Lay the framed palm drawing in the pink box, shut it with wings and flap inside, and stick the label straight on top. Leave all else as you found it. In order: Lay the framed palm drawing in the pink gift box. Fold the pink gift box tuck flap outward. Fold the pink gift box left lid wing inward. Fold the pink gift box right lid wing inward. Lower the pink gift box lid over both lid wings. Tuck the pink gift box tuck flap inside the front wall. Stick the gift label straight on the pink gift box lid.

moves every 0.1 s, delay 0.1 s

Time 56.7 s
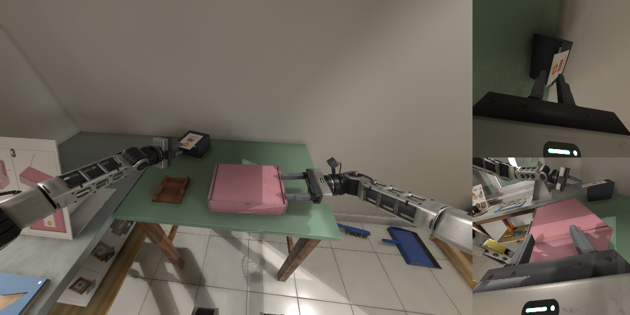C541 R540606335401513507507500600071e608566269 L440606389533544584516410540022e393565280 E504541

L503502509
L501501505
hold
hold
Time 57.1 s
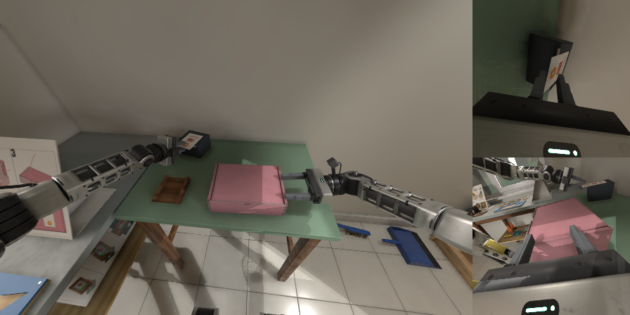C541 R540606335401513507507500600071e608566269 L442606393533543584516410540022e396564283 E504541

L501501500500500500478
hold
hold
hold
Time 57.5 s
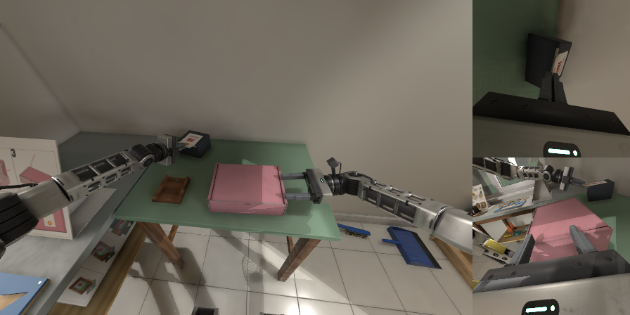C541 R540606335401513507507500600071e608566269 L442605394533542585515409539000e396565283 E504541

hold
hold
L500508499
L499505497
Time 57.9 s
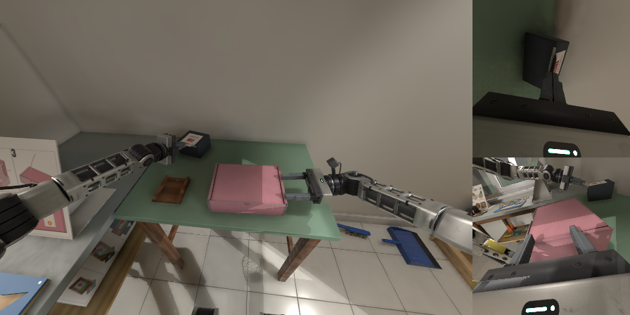C541 R540606336401513507507500600071e608566269 L442605394533541585515409538000e396565283 E504541

L498500494
L496491490
L494480485e483487489
L494473484
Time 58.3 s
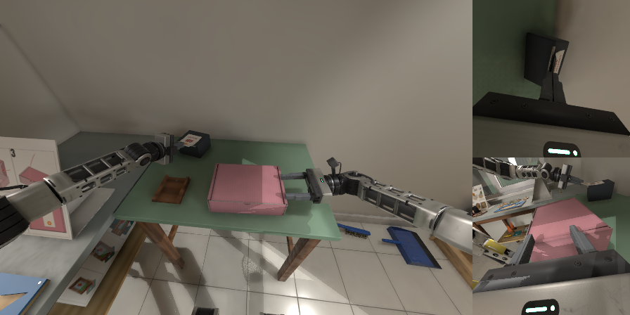C541 R540606335401513507507500600071e608566269 L441602391533543584516410540000e394564282 E504541

L494471481
L496469477
L501471475500499500500
L515480475499497500500
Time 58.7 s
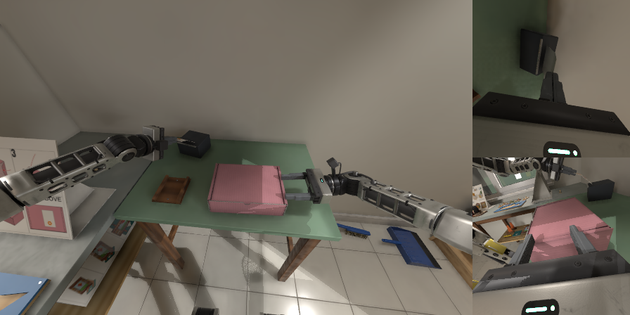C541 R540606335401513507507500600071e608566269 L439589382532543584516410540000e386558275 E504541

L529489475499496500500
L541497474500496500500e509517501
L546500474500495500500e515523506
L548501474500494499500e522527510
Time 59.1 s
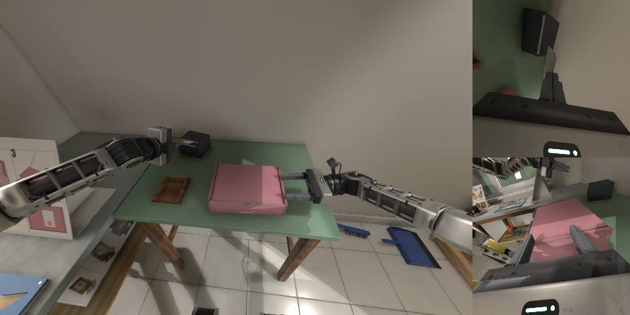C541 R540606335401513507507500600071e608566269 L452585370527544586514410542000e385561271 E504541

L548502474500494500500e527529512
L548502474500494500500e533529514
L549502473500494500500e538529515
L548502473500494500500e543528515
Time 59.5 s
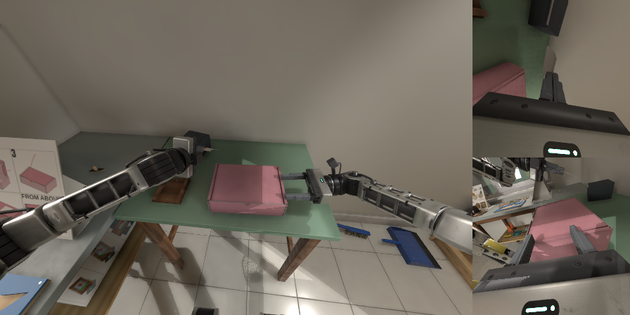C541 R540606335401513507507500600071e608566269 L472585359520544588509410543000e396573276 E504541

L548501473500494500500e547526514
L548502473500494500500e552523512
L548501473500494500500e557525504
L546502475500495500500e560525497
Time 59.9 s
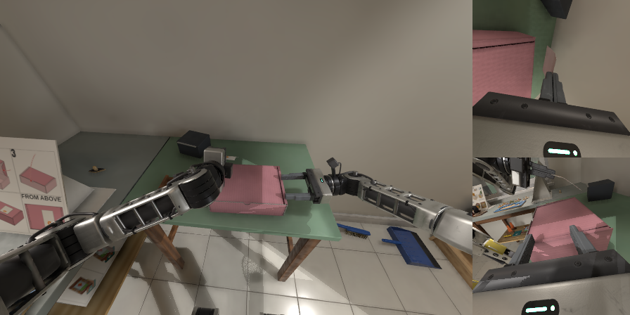C541 R540606335401513507507500600071e608566269 L492585347512543589505410543000e416584282 E504541

L543502477500495500500e557522491
L532502482500496501500e546517487
L521501488e532513486
L510501495500499500500e516507491
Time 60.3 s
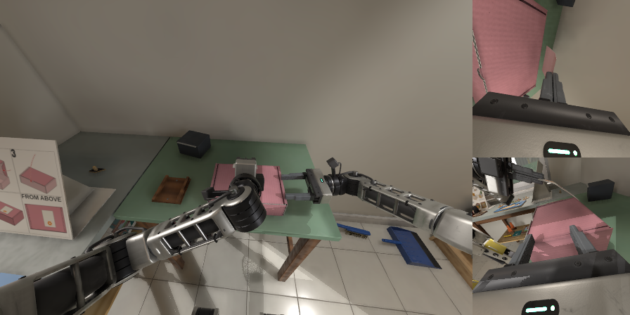C541 R540606335401513507507500600071e608566269 L508586337506543590503410543000e439593279 E504541

hold
hold
hold
hold
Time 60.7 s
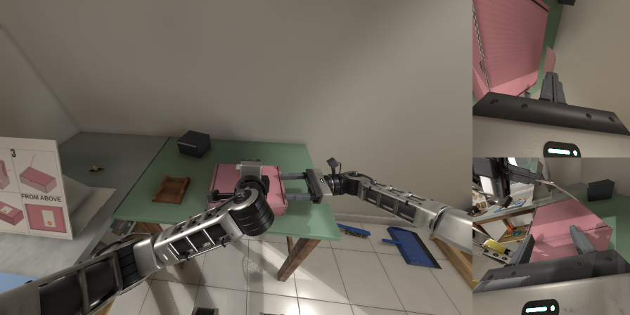C541 R540606335401513507507500600071e608566269 L510586337505543590502410543000e444595276 E504541

L500505500
L500509499
L500515498501500500500
R501509498500500497477 L501520497
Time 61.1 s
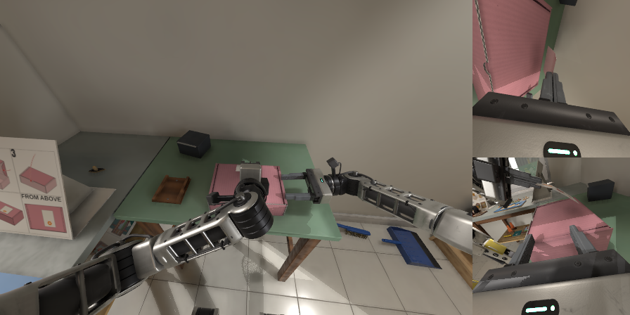C541 R540606335401513507507500600071e608566269 L510588336506543590503410543000e443596276 E504541

R501505498 L501523496501500500500
R501499499 L500523496502501500500
R497491502499500495500 L499520496
R492483506500500492500 L500517495e498507484
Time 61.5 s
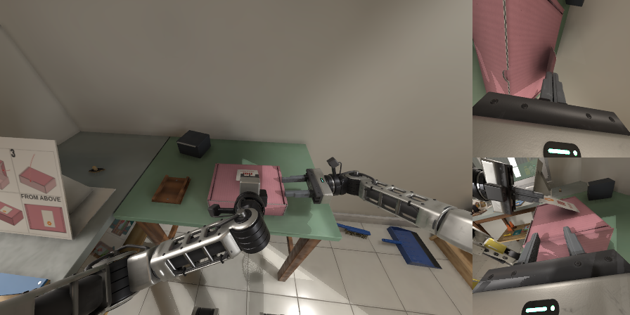C541 R540606335401515507507500600048e609565268 L509597334506540591503409540000e440598271 E504541

R484484512500500486500 L500514495e501507484
R478490517499500481500 L500512496e499504489
R473495520499500478500 L499509498e498501496
R474497520500500478500 L500507498
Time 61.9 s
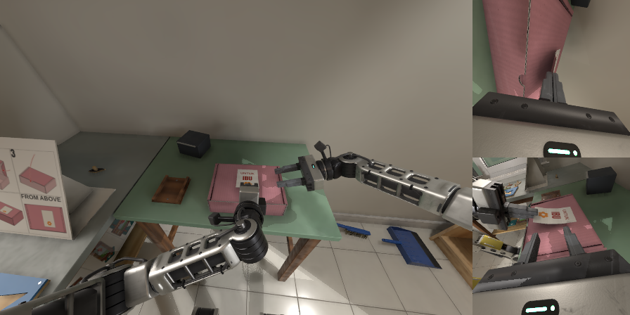C541 R532600341407536506506500600048e610558273 L509603332506540591503409540000e439601265 E504541

R480498516500501482500
R488499511500501488500
R495500505500500494500
R498500502
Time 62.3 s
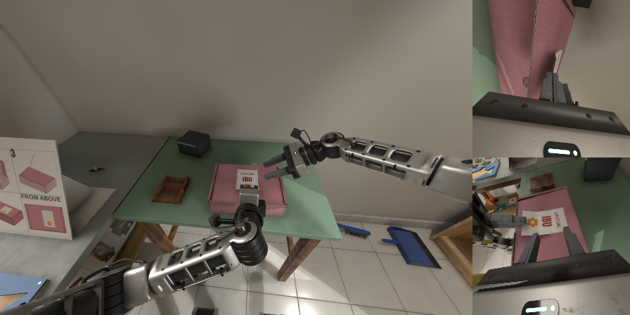C541 R525599347418557507507498600048e604548282 L509604332506540591503409540000e439601265 E504541

hold
hold
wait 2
L500500499
hold
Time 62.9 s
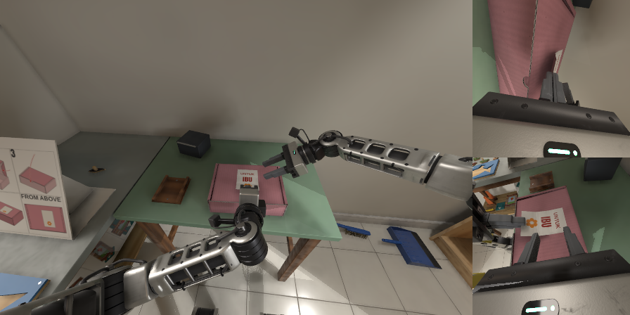C541 R524599347418557506506498600048e604548283 L509604332506540591503409540000e439601265 E504541

L499500499
hold
hold
hold
R493501500
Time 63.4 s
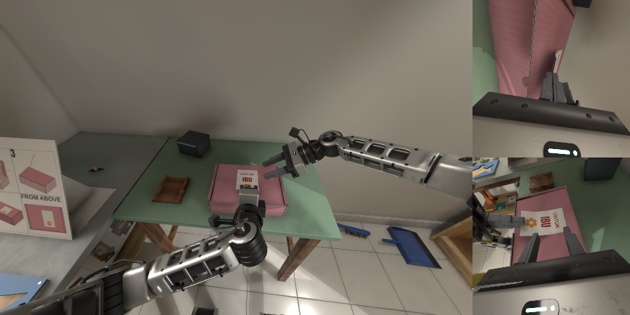C541 R524599347418557506506498600048e604548283 L509604332506540591503409540000e438601264 E504541

R485503500
R475505500
R470507501 L500500500
R472511502e483502512
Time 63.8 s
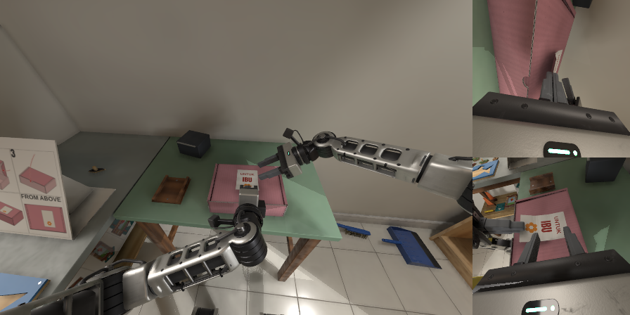C541 R518600347418557506506498600048e601549285 L509604332506540591503409540000e438601264 E504541

R479514501e485505509
R488515501499500500500
R494514501 L500500500500500500514
R498512500499500500500
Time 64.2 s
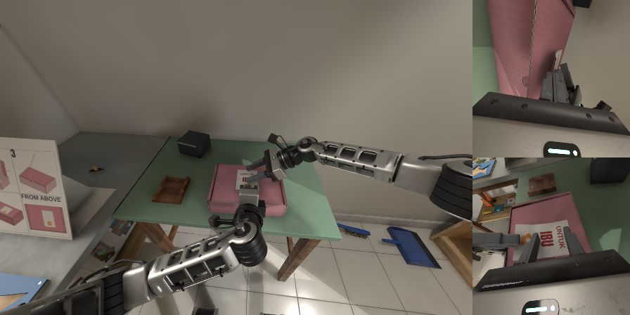C541 R509605348418557506506499600047e595551289 L509604332506541591503409541000e438601264 E504541

R500509499 L500498500
R501510498501500499500 L500498499
R501509498502500498500 L500497498
R502509498501500498500 L500496494
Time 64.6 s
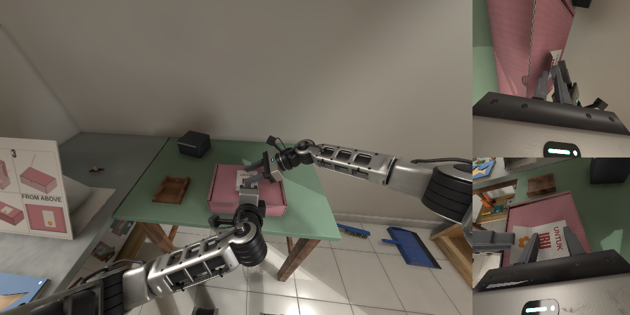C541 R508607348417556507506498600048e594553289 L509604332506540591503409540014e438601265 E504541

L499495490
L498493486
L495492484500500500536
L486491486499502500500e485500496
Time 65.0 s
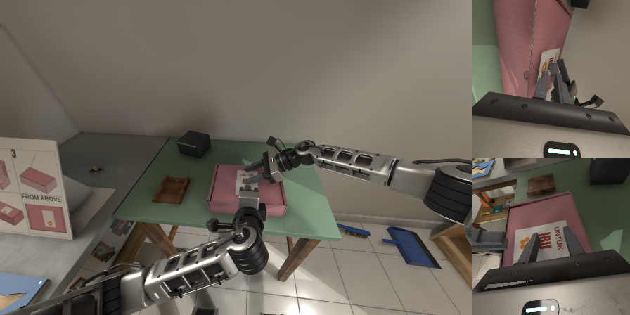C541 R508607348417556507507497600048e594553289 L509601327507540591503409540014e438601263 E504541

R501508499 L475489491498504500500e471497499
R501502499499500498500 L463487500498506500500e456491501
R502496498 L454486507498508501500e443483501
R501494490 L450488512499509501500e433473499
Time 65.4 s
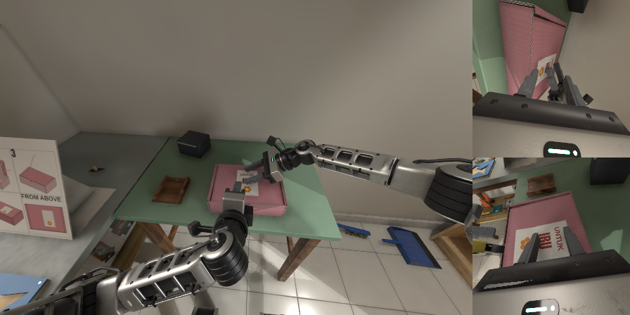C541 R508607348418556507507497600048e594553289 L499596323512542590505409542050e427600262 E504541

R499496484500500499500 L449490515499510500500e429463496
R499506488499500500500 L451492516500510500500e431454492
R500513496498500500500 L455493515500509500500e439449489
R500511499500500500500 L466495512500507500500
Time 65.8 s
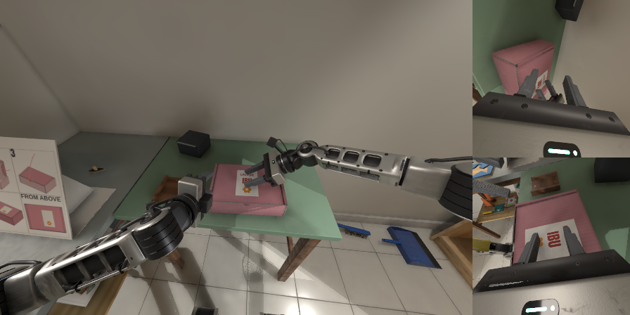C541 R508606343418557507507498600048e597551287 L478592329524544587512410542050e398585260 E504541

R501508498502500499500 L477497508500504500500
R502502498 L488500505500502500500
R501495497499499499500
R499493491498499499500
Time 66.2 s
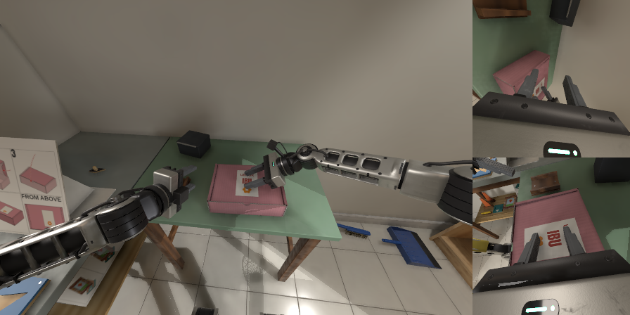C541 R508607343418557508507497600048e598552287 L467590333531543585515410541050e384571257 E504541

R499496485
R500507487499500500500
R500513495
R500511500501500500500
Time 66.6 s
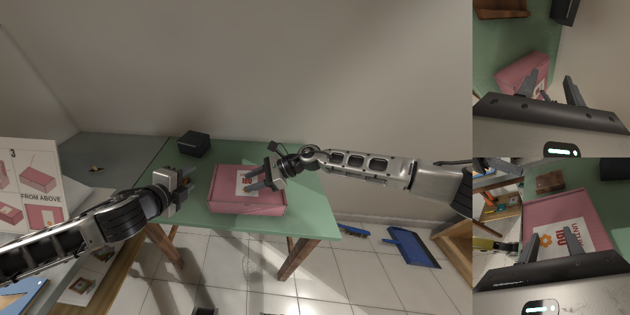C541 R508606338418557506506499600048e600550286 L467590333531543585515410541050e384571256 E504541

R500507499502500499500
R501501498500500499500
R502494499498500499500
R505487500
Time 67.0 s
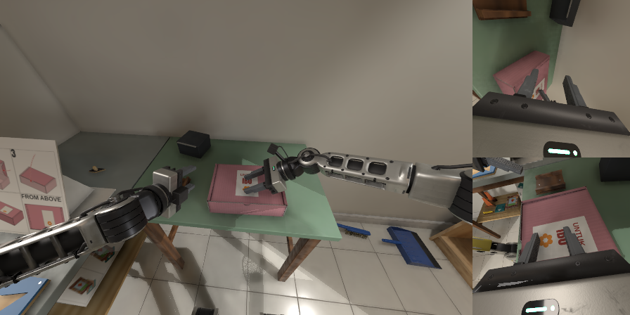C541 R508607338418556507507497600048e600551285 L467590333531543585515410541050e384571256 E504541

R510483500
R521480498
R532477497500500501533e521485485
R541479496500500502500
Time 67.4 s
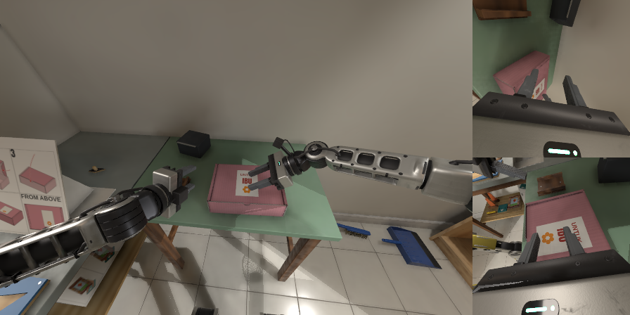C541 R513600337418557506507498600048e604547283 L467590333531543585515410541050e384571256 E504541

R547485494500500503500
R549488493499499503500
R550489493499499503500
R548490494500500503500
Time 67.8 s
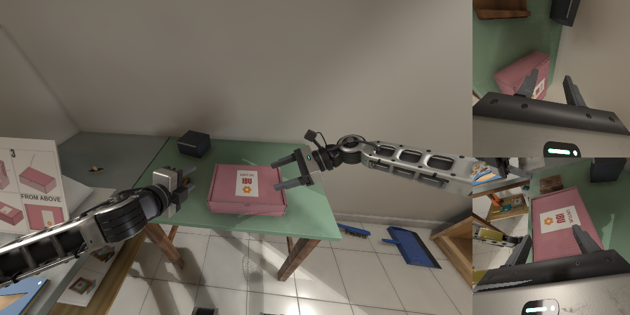C541 R532593335416554506507499600081e614544272 L467590333531543585515410541050e384571256 E504541

R545491494500500503500
R534493496499500503500
R522495497
R510499498
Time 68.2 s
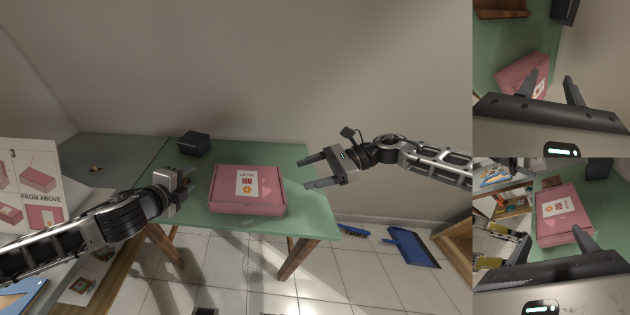C541 R550589333414550506507500600081e620543263 L467590333531543585515410541050e384571256 E504541

hold
hold
R500500501
hold
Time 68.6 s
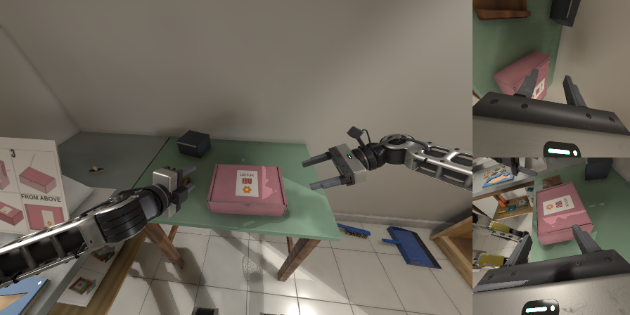C541 R553589332414550506507500600081e621543262 L467590333531543585515410541050e384571256 E504541

hold
hold
hold
hold
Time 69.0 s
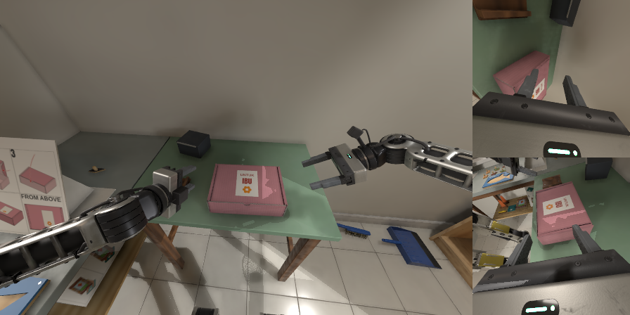C541 R553589332414550506507500600081e621543262 L467590333531543585515410541050e384571256 E504541

hold
hold
hold
hold
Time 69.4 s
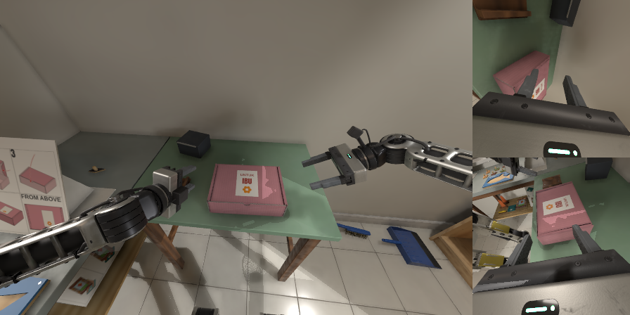C541 R553589332414550506507500600081e621543262 L467590333531543585515410541050e384571256 E504541

done
